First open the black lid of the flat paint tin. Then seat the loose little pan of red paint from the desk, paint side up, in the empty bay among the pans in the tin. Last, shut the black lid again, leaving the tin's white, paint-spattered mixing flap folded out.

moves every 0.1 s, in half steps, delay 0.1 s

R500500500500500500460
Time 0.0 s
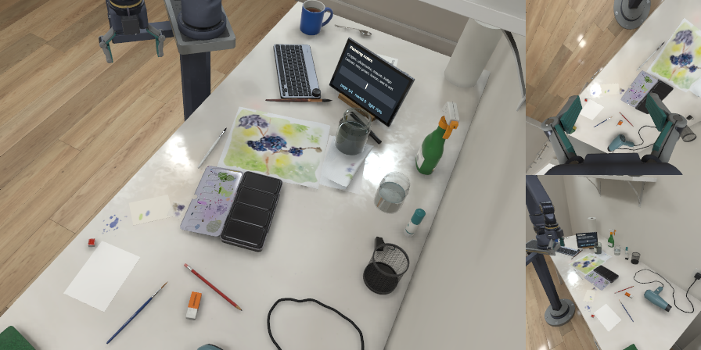C552 R440678466500600500596500528096e468587527

R504504500498498501460
R510508502498496501460
R522516502496490500500
R534526500492484502460
R550538501491478505460
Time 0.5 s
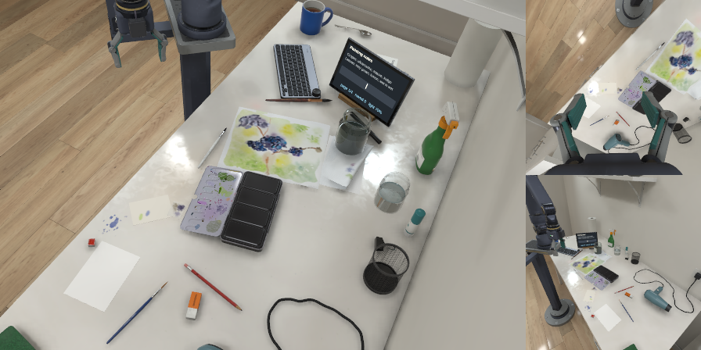C552 R444680466499600497594501533081e468587528

R564548502491474505500
R576558503493470504500
R587566502495470503500
R592570503495470503500
R594574502495470503500
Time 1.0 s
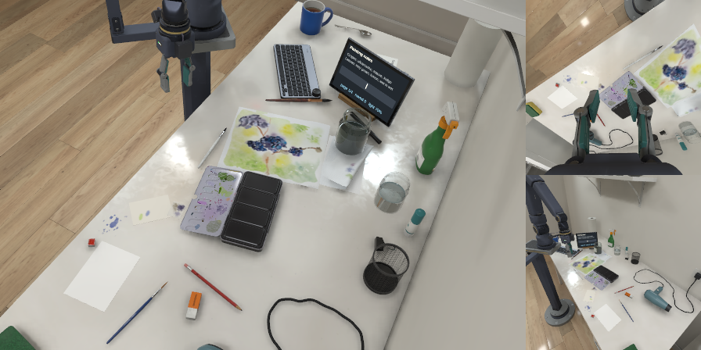C552 R464696466497599490582508557045e470587526

R593576501496470505500
R593576501496472505500
R584568501493474504500
R568558500491478505500
R558550499491482505500
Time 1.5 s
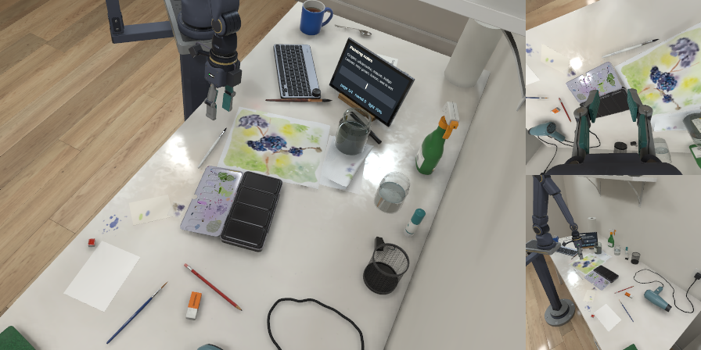C552 R488716467495599484563516576045e477592507

R553548497491484505500
R544544497489484506500
R538538498488486507500
R537534497488486507500
R536532495488486507500
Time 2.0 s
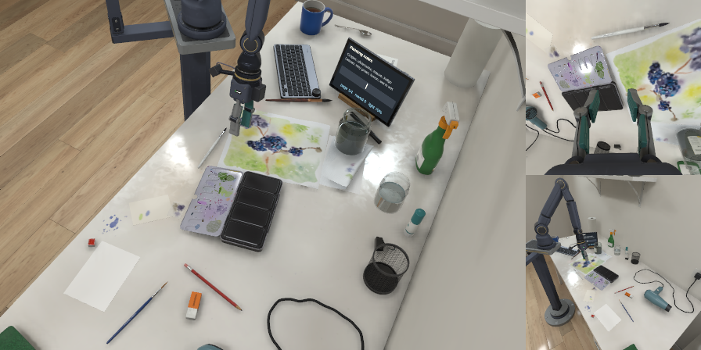C552 R501729466492596474550527582045e509602505

R528530494486486507500e592558546
R523526492482488509500e581560550
R521524493482488509500e568558548
R522526495482488509500e548548531
R518524495483488511500e529536512
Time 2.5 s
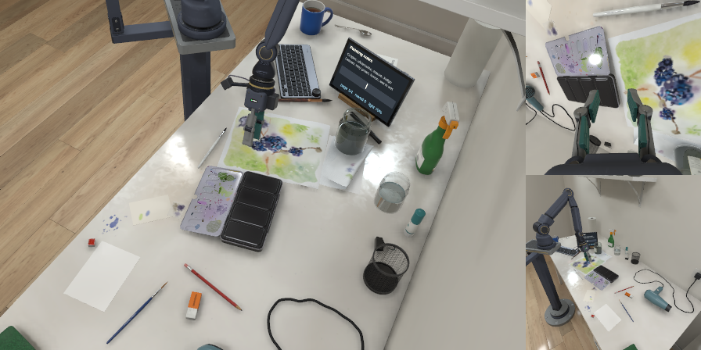C552 R509737464489590459537542583045e533618517

R512522493483490511500e521530500
R508522494482492509500e519532497
R505520493481492512500e520534499
R505516493483492511500e518532500
R502514495486494507500e515530499
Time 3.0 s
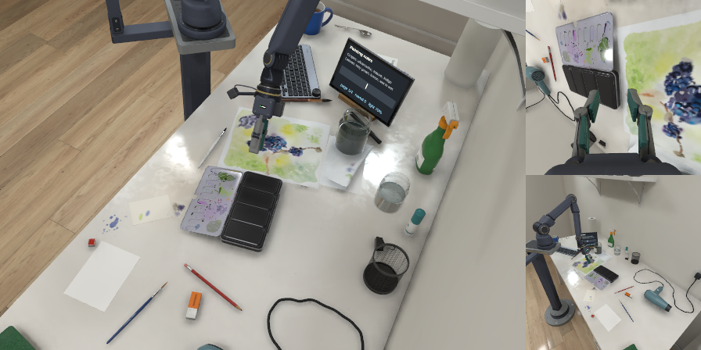C552 R512743462484580443524559577045e540628518

R498508496491496505500e511520499
R499502498e504506498
Re499500498
hold
hold
R500500500498510492500e492494481
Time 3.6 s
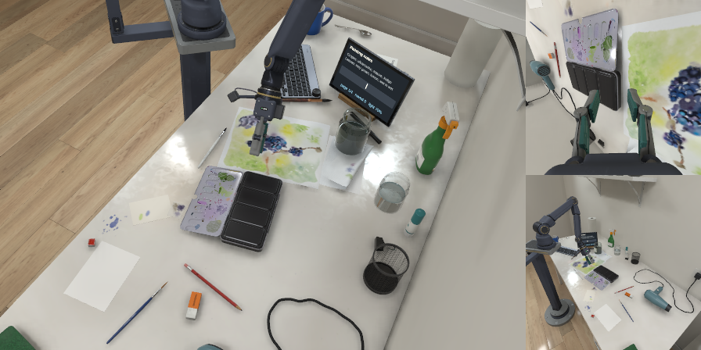C552 R512744462483577438520564574045e542632518

R499502498495524482500e478484455
R501502497490544464500e468480435
R500502496485564447500e465482435
R499502494483576439500e470490448
R499502494482580437500e473494453
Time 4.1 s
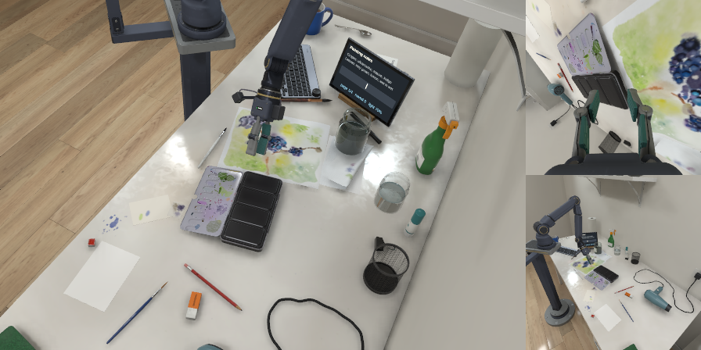C552 R512745461483577438559558556045e536629506

R501504493482580435500e468496449
R500504491482580435500e467498445
R499506489483580434500e466502448
R499506489482580432500e464504449
R499508489481580433500
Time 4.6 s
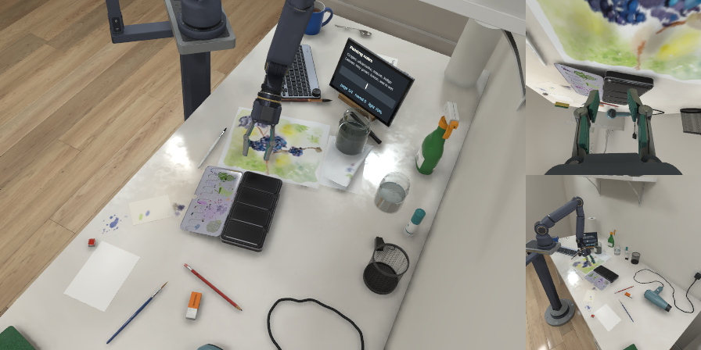C552 R511746459483577438598508482045e528628492

R498510488482580435500
R498510488483580434500
R498510488483580434500
R498512488482576437500
R496512488483572441500
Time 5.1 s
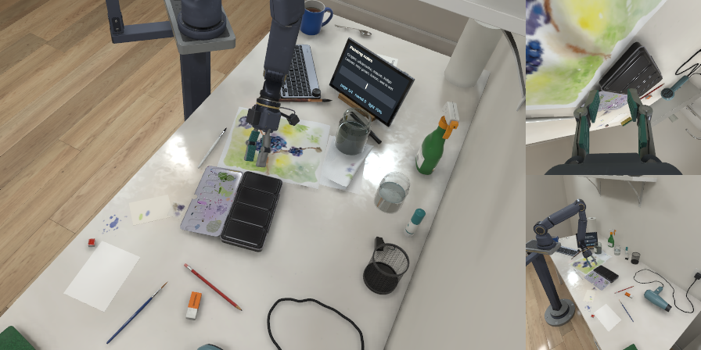C552 R511748456483577438544450425045e517631479

R497512490487560450500
R497512490490544464500
R498510492494524480500
R500508496498510492500
R499510494
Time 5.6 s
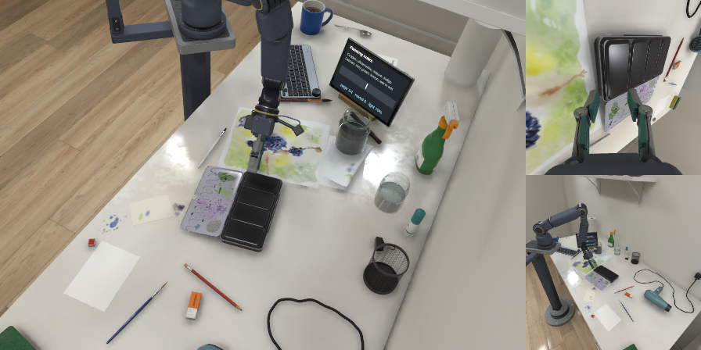C552 R510752453483576438482436426045e510636471

R497512490
R497508490
R497502490
R498494492500498500500
R500490496499496503500
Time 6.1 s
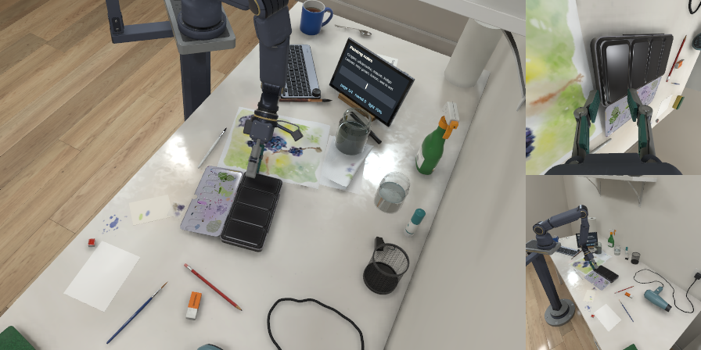C552 R510754450483577438480436426045e510638470

R501486497498494505500
R503482496497490508500
R504478495498486513500
R509474495496484518500
R513472495496480522500
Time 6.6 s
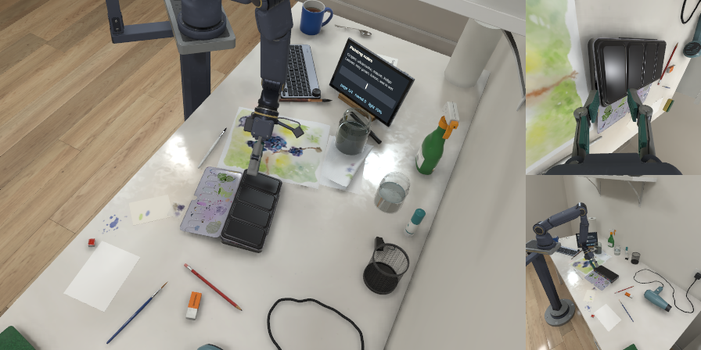C552 R510749449483575436490434426045e511634472

R517470493500476525500
R521470493502472526500
R527472490504468529500
R531474490509464534500
R537476489511462537500
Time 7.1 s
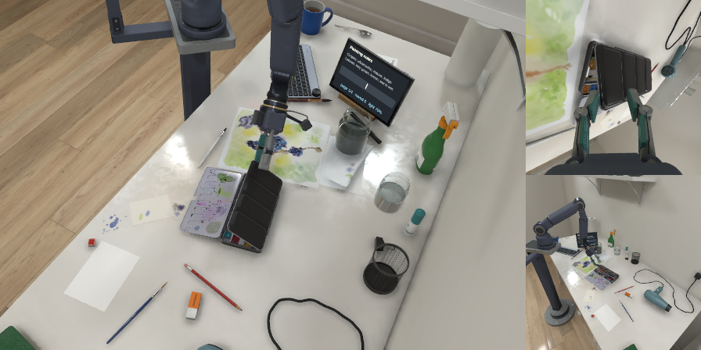C552 R515741448481571432526436427045e516627480

R540482490511458542500
R543486491512454544500
R545490490513452545500
R546496489512450548500e516504514
R543502491512450548500
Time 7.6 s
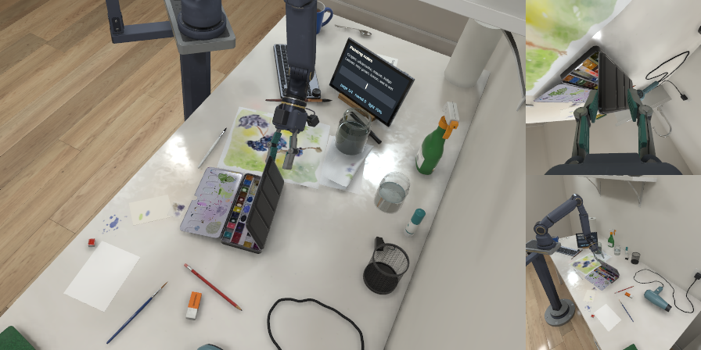C552 R527737445481571432574465443045e521623488

R542506494512454544500
R533512494513458541500
R522520495512460539500
R518526491511460537500
R519528485511458537500
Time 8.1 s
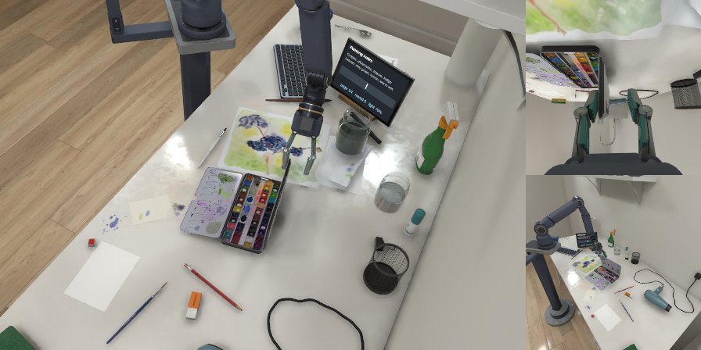C552 R537739443481571432598507479045e526628490

R521528484513456541500
R524530485516452543500
R525530487520450542500
R521526489520452542500
R515524494518454538500
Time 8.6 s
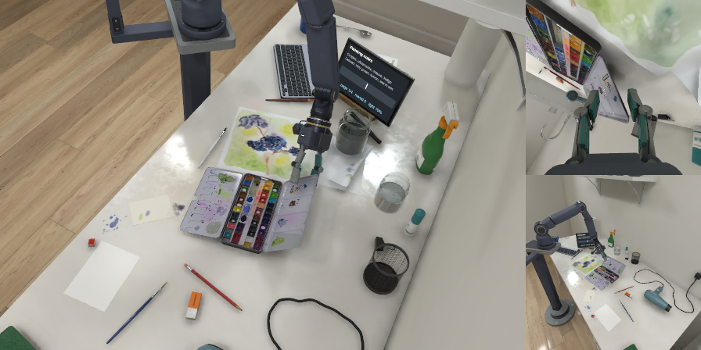C552 R543748439482573434586544525045e530636488

R513522500515458533500
R510518506511468526500
R507512510509476518500
R507504514511486508500
R506500520513496500500
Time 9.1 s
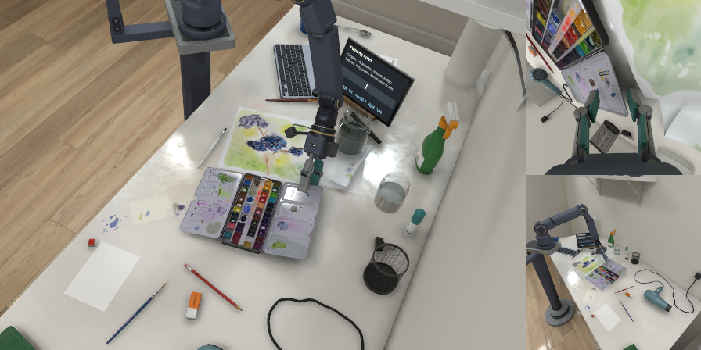C552 R546753439483576438557559557045e531640487

R501480520513500495500
R497460515513500495500
R497466506510500497500
R499488503
hold
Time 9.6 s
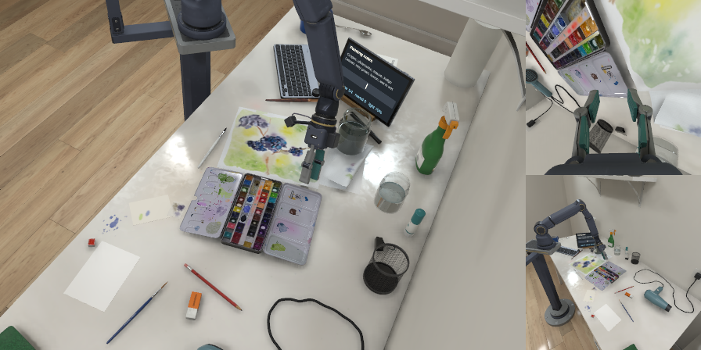C552 R546747443486583447556551565045e525632486

hold
R497494499500500500491
R495490498
R486486494499496503500
R475482491499490507500
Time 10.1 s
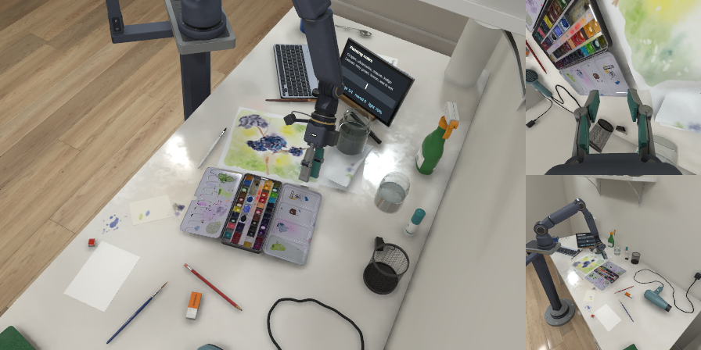C552 R545746443486584447556551566045e524631486

R459480487500484509500
R446482483500478513500
R434484478500470518500
R423484475500464522500
R409486469501460524500
